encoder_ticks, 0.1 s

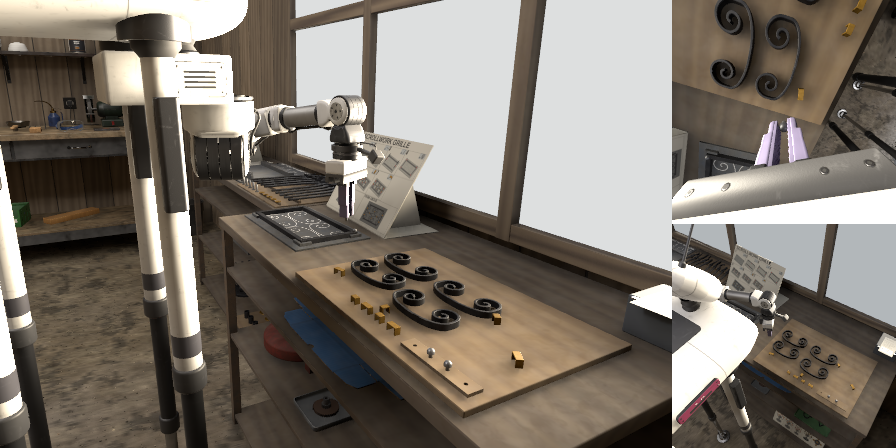R joints -70 92 75 144 77 97 -15, 519 -13 152, 0 -2 -100, -86 -50 1, 12. Torso joints 621. Base. Camera -26 -930 434, 47 84 -28, 87 -49 1
1253,3090,2900,3688,2919,3148,1873,12,621,0,0,2048

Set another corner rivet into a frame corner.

1129,3090,2906,3680,2925,3154,2074,0,624,0,0,2048
